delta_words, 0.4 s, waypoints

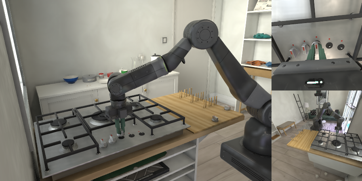R -84 435 801, 1 100 0, 87 -1 49, 11. Base. Camera 519, -1 30 95, 100 4 0

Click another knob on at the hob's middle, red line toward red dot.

R right 1 away 1 ccw 1 close 11 B500500500
